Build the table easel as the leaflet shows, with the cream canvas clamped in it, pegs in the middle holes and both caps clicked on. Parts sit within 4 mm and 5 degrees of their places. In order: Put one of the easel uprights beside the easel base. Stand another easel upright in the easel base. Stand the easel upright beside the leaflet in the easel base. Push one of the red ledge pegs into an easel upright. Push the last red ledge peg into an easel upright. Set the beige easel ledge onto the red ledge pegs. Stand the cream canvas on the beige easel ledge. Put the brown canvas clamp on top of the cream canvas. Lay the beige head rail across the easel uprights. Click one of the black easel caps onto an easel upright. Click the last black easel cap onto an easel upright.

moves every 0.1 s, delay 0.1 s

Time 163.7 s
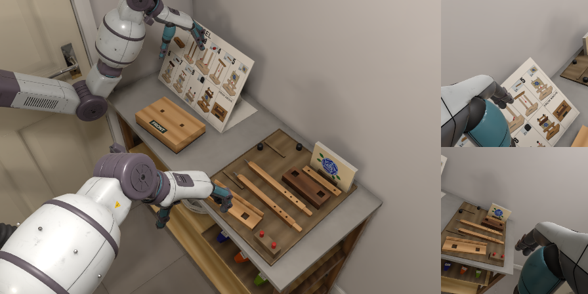C549 R485695371501600500592499538119t521486652i530630654m506630655e403640260 L469712542499600500408499462119t521513652i530370654m506370654e382749519

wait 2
B500498501
B501495503
B501493504
B502491505
B502488506
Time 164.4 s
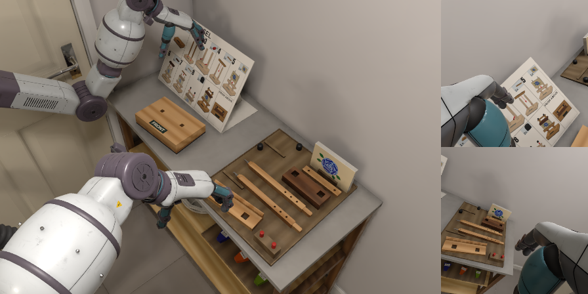C549 R485695371501600500592499539119t521486652i530630654m506630655e404640259 L469712542499600500408499461119t521513652i530370654m506370654e382749518

B502486508
B502484510
B503482511
B504479512
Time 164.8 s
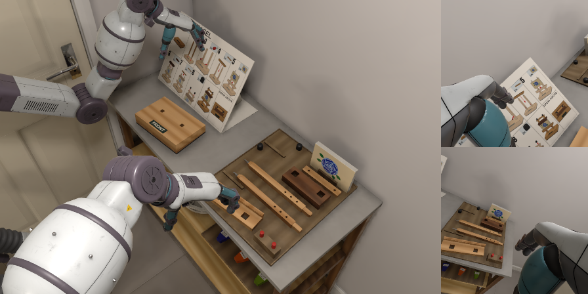C549 R489695370501600500591499541119t521486652i530630654m506630655e410640257 L469712540499600500409499459119t521513652i530370654m506370654e383749515

B504478513
B504476514
B505474515
B505471516
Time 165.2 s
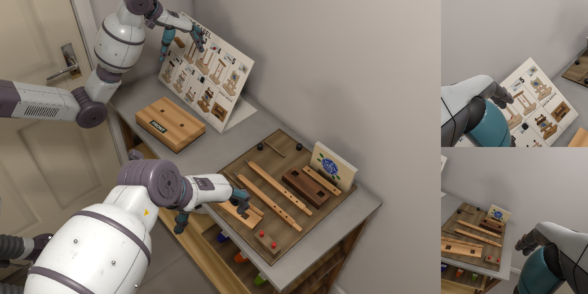C549 R495696369501600500590499544119t521486652i530630654m506630655e421640253 L469712538499600500410499456119t521513652i530370654m506370654e383749510

B505470517
B505468518
B506467519
B507465520
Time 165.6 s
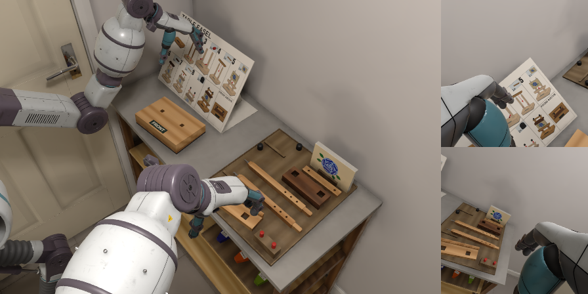C549 R503695367501600500588499548119t521486652i530630654m506630655e434640247 L469712535499600500412499452119t521513652i530370654m506370654e385749502

B507464521
B507463522
B507462522
B507461523
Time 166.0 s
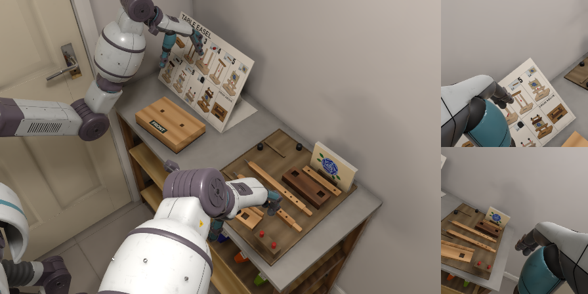C549 R514696366501600500585499553119t521486652i530630654m506630655e452640242 L469712531499600500415499447119t521513652i530370654m506370654e387749494

B507460523
B507459524
B508458524
B508457525
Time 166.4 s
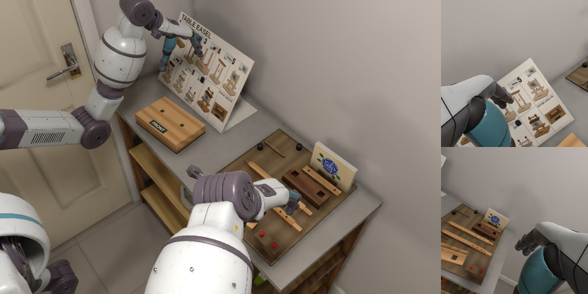C549 R525695365501600500581499559119t521486652i530630654m506630655e471640238 L469712527500600500419499441119t521513652i530370654m506370654e390749485

B508457525
B508457525
B508457525
B508457525
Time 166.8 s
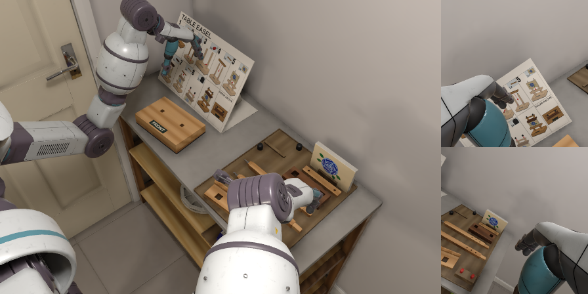C549 R537696365501600500577499564119t521486652i530630654m506630655e492640235 L470712523499600500423499436119t521513652i530370654m506370654e394749475

B508457525
B508457525
B508457525
B507458524
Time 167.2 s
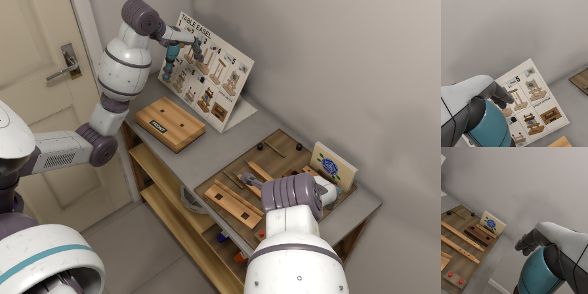C549 R549695366501600500572499570119t521486652i530630654m506630655e514640233 L471712519500600500428499430119t521513652i530370654m506370654e399749466

B507458524
B507459523
B508460523
B508461523
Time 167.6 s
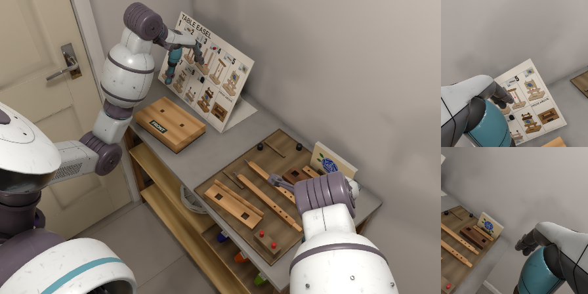C549 R561695367501600500567499574119t521486652i530630654m506630655e535640232 L473712515500600500433499426119t521513652i530370654m506370654e404749457

B507462522
B506463521
B506464520
B506466520
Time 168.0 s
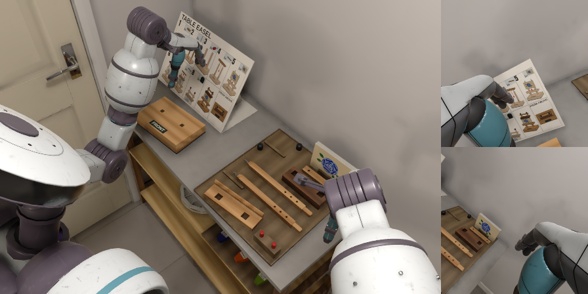C549 R571696370501600500562500578119t521486652i530630654m506630655e554640233 L475712511499600500438499422119t521513652i530370654m506370654e410749449

B506468519
B506469518
B505470517
B505472516
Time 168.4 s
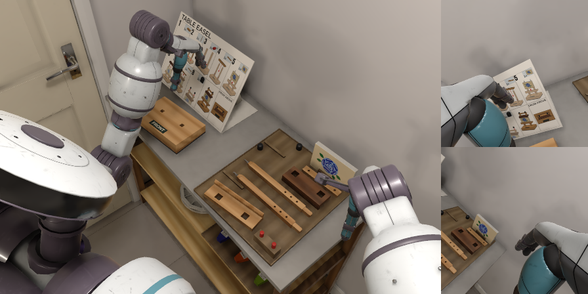C549 R580696372501600500558499582119t521486652i530630654m506630655e570640235 L476712508500600500442499418119t521513652i530370654m506370654e415749443

B504475515
B504477514
B504478513
B504480511
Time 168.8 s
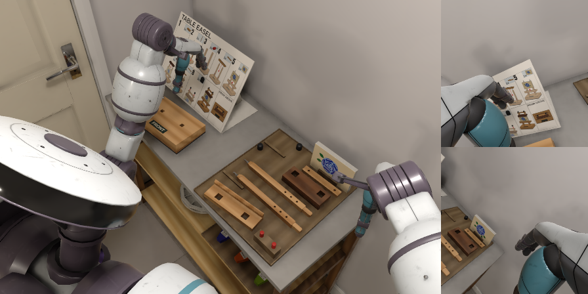C549 R587696375501600500554499584119t521486652i530630654m506630655e583640237 L477712506499600500446499416119t521513652i530370654m506370654e419749438

B503482510
B502485509
B502487508
B502489506
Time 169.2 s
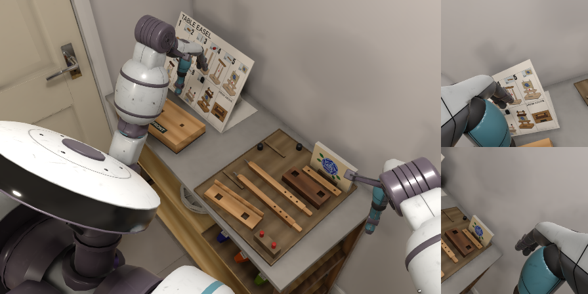C549 R592696377501600500552500586119t521486652i530630654m506630655e592640239 L478712505499600500448499414119t521513652i530370654m506370654e422749435

B502492504
B501494503
B500496502
hold
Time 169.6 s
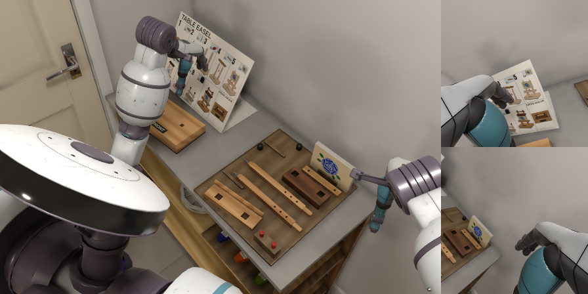C549 R595696377501600500550499586119t521486652i530630654m506630655e596640239 L479712504499600500449499414119t521513652i530370654m506370654e423749433

hold
hold
hold
hold
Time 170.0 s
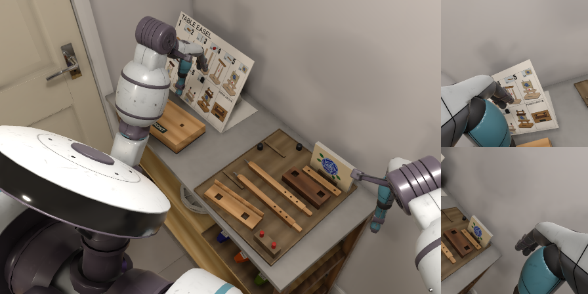C549 R595695377501600500550499586119t521486652i530630654m506630655e597640239 L478712503500600500450499414119t521513652i530370654m506370654e424749433

hold
hold
hold
hold
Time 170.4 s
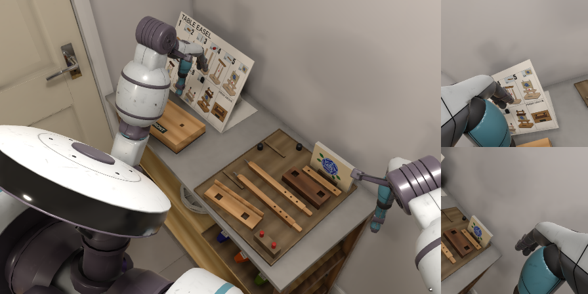C549 R595695377501600500550499586119t521486652i530630654m506630655e597640239 L479712504499600500450499414119t521513652i530370654m506370654e424749433

R500496500 L500496500
R500488500e498486498 L500486500e495487502
R500477499501500499500e496472497 L500475500501500499500e492475502
R499468499e494462497 L499466500e490467501
R498469498e494461498 L499469499e492468500
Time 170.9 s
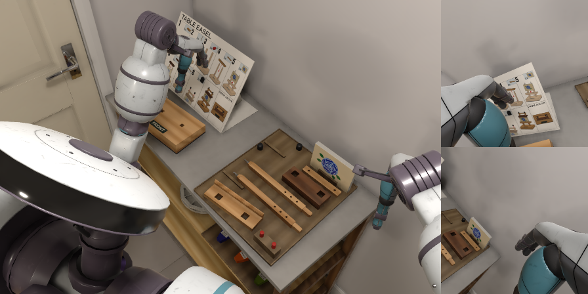C549 R595690378501600501550498586119t521486652i530630654m506630655e596635239 L479706504500600500450500414119t521513652i530370654m506370654e422743434

R499473499e494462498 L499472500e492469498
R501478500e494461499 L500478500500500500500e492472494
R502482501e494460500 L501483500e490474492
R501488501e494460503 L501490500e488477489
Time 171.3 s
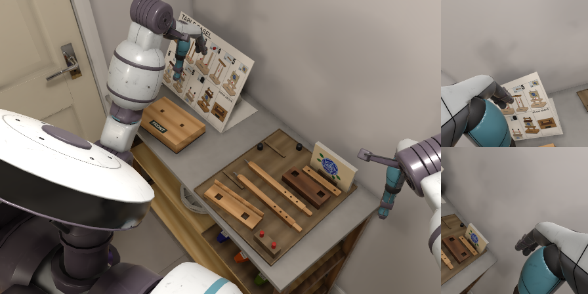C549 R594679377502600501550498586119t521486652i530630654m506630655e594619238 L478694503500600501450501414119t521513652i530370654m506370654e419730433

R500499501499500501500e497472505 L500502500499500501500e488487490
R500504501 L499507501
L500507501
hold
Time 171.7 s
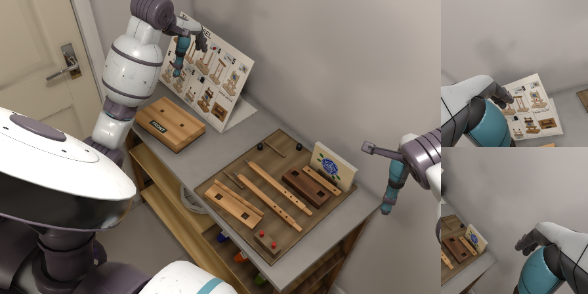C549 R594677377501600500550500587119t521486652i530630654m506630655e592607240 L478693503499600500450499414119t521513652i530370654m506370654e415724430

hold
hold
B498499499
B493496496
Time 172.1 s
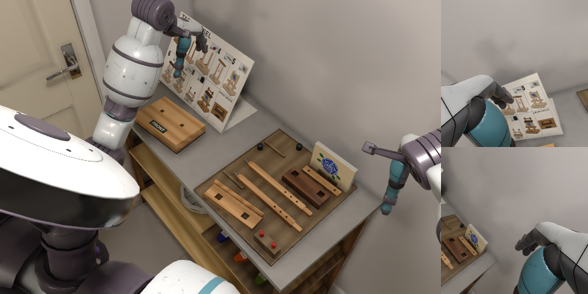C549 R595677377501600500550500587119t521486652i530630654m506630655e592608240 L479693504499600500450500414119t521513652i530370654m506370654e415725430

B488492492
L501498497500500500500 B488492492
hold
L500498499
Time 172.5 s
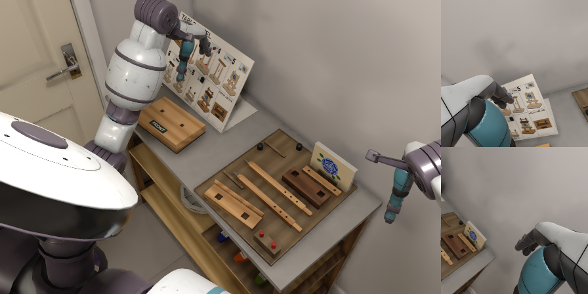C549 R596677371501600500552500586119t521486652i530630654m506630655e591608233 L482693499499600500448499414119t521513652i530370654m506370654e417725426

hold
hold
hold
hold
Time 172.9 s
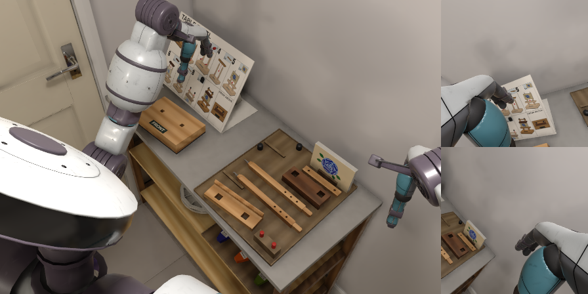C549 R596677371501600500552500586119t521486652i530630654m506630655e591608232 L482694499499600499448499414119t521514652i530370654m506370654e417725425

hold
hold
hold
hold
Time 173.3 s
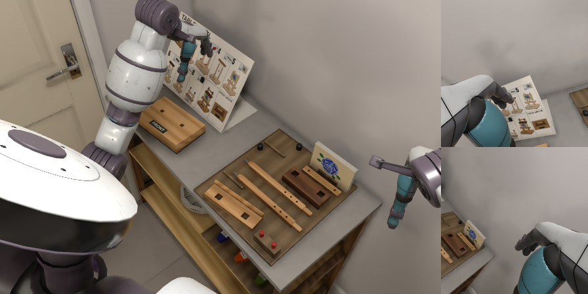C549 R596677369501600500552499586119t521486652i530630654m506630655e591608232 L482693497499600500448500415119t521514652i530370654m506370654e417725426

L503504497500501500500t500499500i500501500m500501500
L508507490500502500500t500496501i500504501m500505500
L514514482500504500500t500492501i500508501m500508500
L518519478500505500500t500490501i500510501m500510500
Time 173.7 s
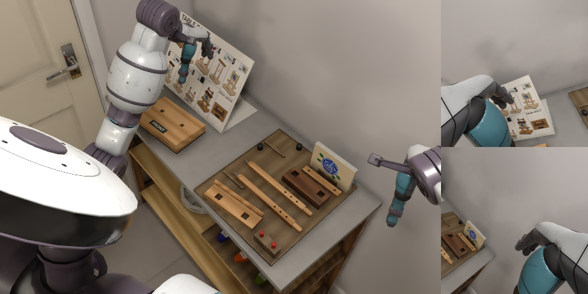C549 R596677370501600500552500586119t521486652i530630654m506630655e591608232 L484695497499600500447499415119t522512652i530372654m506371654e418726425

L522524476500506500500t500489500i500510500m500511500
L523526475500506500500t500490500i500510500m500511500
L524526473500506500500t500490500i500510500m500511500e499517483
L523525473500506499500t500489500i500510500m500511500e488513489
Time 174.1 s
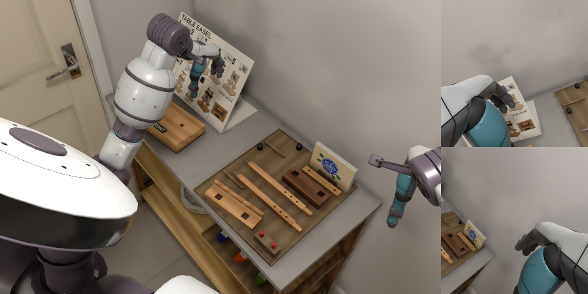C549 R596677370501600500552500586119t521486652i530630654m506630655e591608232 L492704487499600500441500420093t522499653i530385655m506385654e419733418

L523525472500506499500t500488500i500511500m500511500e489512490
L522526473500506499500t500489500i500511500m500511500
L524526473499505500500t500490500i500511500m500511500
L524525473499504500500t500491500i500511500m500511500
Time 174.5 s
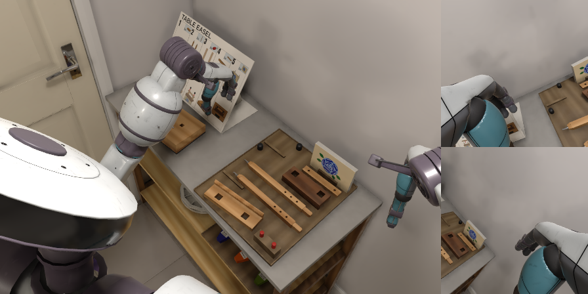C549 R596677370501600500552500586119t521486652i530630654m506630655e591608232 L501714476500600501434500425066t522486653i530399655m506399654e416739413

L524525472500503500500t500491500i500511500m500511500e493509490
L524526472500503499500t500491500i500511500m500511500e488507493
L523525474500503499500t500491500i500506500m500505500
L523526474499504499500t500497500i500502500m500501500
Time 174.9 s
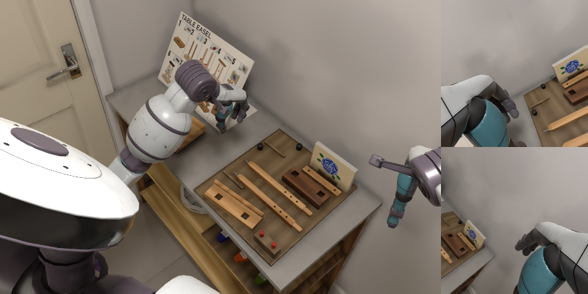C549 R596677370501600500552499586119t521486652i530630654m506630655e591608232 L511724464499600501431500428041t522475653i530413655m506412655e414743408

L523526473500504500500t500495499i500506499m500503499e501510487
L524525472500503500500t499500500i500502500m500502500e493504496
L524525473500503499500t500497500i500501500m500502500e494504496
L523525474500503499500t500493499i500503499m500502500
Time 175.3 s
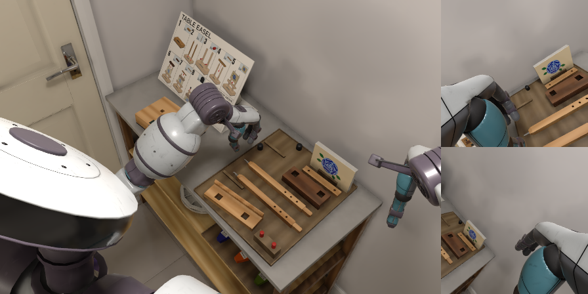C549 R596677370501600500552500586119t521486652i530630654m506630655e591608232 L520735453499600501427500432031t522469653i530419654m506416654e414746403

L523527473t500499500i500499500m500501500e503508488
L524525472t500500501e499502497
L524525473500501499500t500502501e500502497
L523526474m500499500e504505492
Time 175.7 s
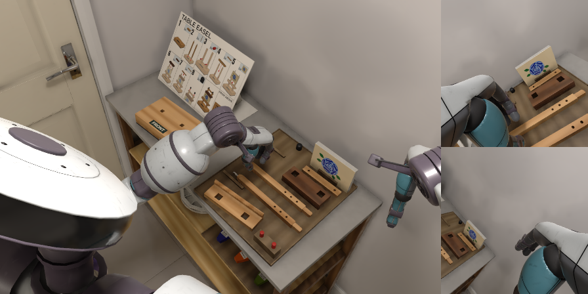C549 R596677370501600500552499586119t521486652i530630654m506630655e591608232 L530745442500600501425500433028t521467653i530418655m506417654e414748401

L523526473e504502496
L524524473e504499499
L522524474e505499500
R500501500 L520523475499500500500e505497503
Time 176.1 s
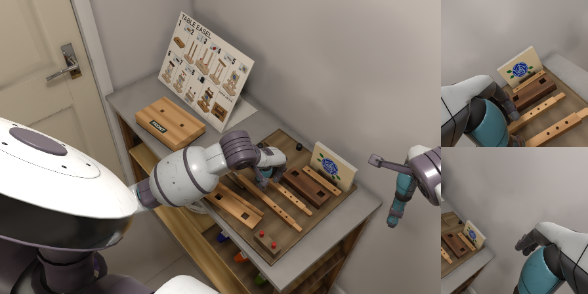C549 R596677370501600500552499586119t521486652i530630654m506630655e591608232 L539755431500600501425501434030t521467654i530417655m506417654e416749399

L515517482e504497504
L511511489e503499500
L506507494
L502502498
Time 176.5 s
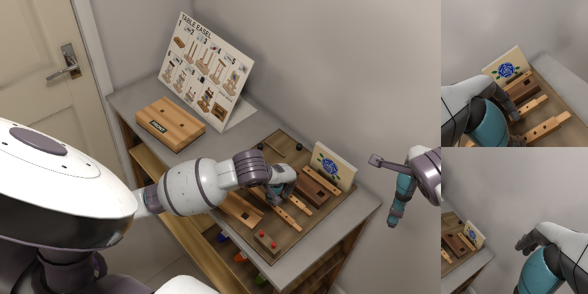C549 R596677370501600500552500586119t521486652i530630654m506630655e591608232 L546763423500600501425500434030t521467654i530417655m506416654e418748400

hold
hold
hold
L499506500
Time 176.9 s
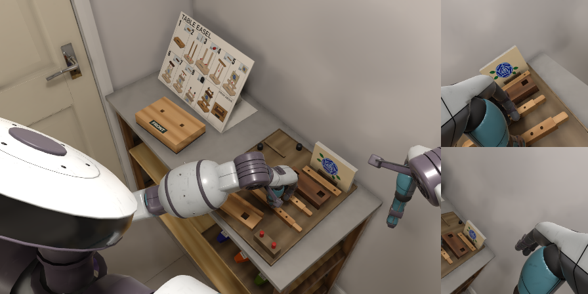C549 R596677370501600500552499586119t521486652i530630654m506630655e591608232 L546764422500600500425500434030t521467654i530417655m506416654e418748399

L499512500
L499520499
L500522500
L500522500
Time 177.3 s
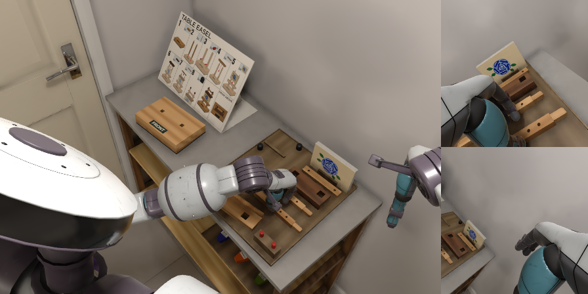C549 R596677370501600500552499586119t521486652i530630654m506630655e591608232 L546769422500600500425500434030t521467654i530417655m506416654e417749398

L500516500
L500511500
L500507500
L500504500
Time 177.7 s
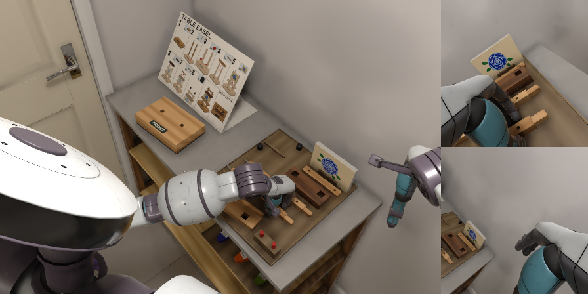C549 R596677370501600500552499586119t521486652i530630654m506630655e591608232 L546775422500600500425500434030t521467654i530417655m506416654e415751396

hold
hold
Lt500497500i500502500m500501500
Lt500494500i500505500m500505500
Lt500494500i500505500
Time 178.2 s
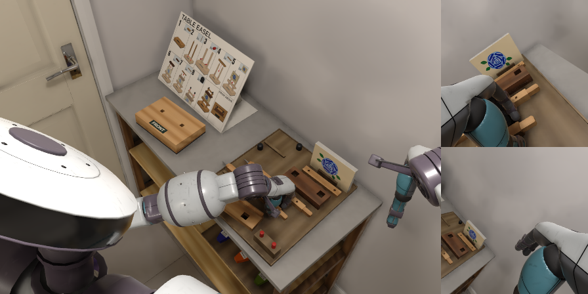C549 R596677370501600500552499586119t521486652i530630654m506630655e591608232 L546776422500600500425500434029t521467654i530417655m506417654e415751396

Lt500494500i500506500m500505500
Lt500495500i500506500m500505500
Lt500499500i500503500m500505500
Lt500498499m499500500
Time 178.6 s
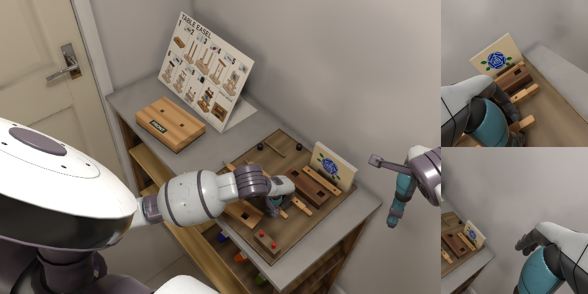C549 R596677370501600500552499586119t521486652i530630654m506630655e591608232 L546776422500600500425500434017t522461654i530423655m506422654e415751396

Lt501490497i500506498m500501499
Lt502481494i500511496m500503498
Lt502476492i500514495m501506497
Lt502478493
